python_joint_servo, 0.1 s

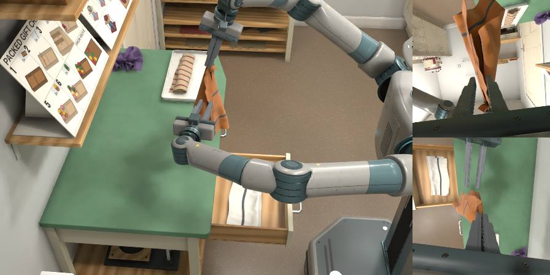R joints 125 14 -95 57 106 -99 145, 731 -101 1239, 27 0 -96, 94 -20 27, 2. L joints 103 22 -115 57 18 68 82, 740 -24 1119, -16 -98 -12, 99 -16 -1, 24. Torso joints 605. Base. Camera 607 1267 2195, 7 -72 -69, -100 -9 -2
right.servo_j([2.176, 0.238, -1.660, 0.996, 1.846, -1.729, 2.537])
right.gripper.move(0.002)
left.servo_j([1.795, 0.380, -2.005, 0.988, 0.311, 1.188, 1.439])
left.gripper.move(0.024)
torso.move(0.605)
base.move(0.000, 0.000, 0.000)

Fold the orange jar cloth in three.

right.gripper.move(0.004)
left.servo_j([1.790, 0.337, -1.989, 0.960, 0.315, 1.189, 1.450])
